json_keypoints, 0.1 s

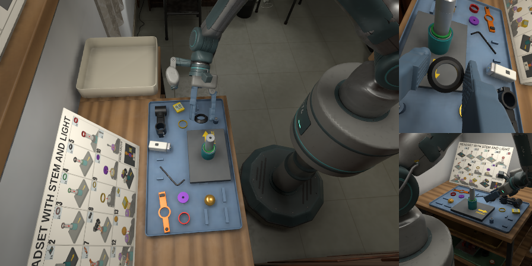R 553 141 113, -7 79 -61, 98 16 9, 47. Camera 464 571 801, 8 -48 -88, -98 -22 3
{"arm": {"points": [561.2, 46.7, 186.3, 520.0, 136.1, 110.0, 585.9, 146.6, 116.1]}}

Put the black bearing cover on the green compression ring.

{"arm": {"points": [535.8, 89.9, 240.8, 509.3, 170.8, 151.9, 563.6, 176.1, 157.3]}}
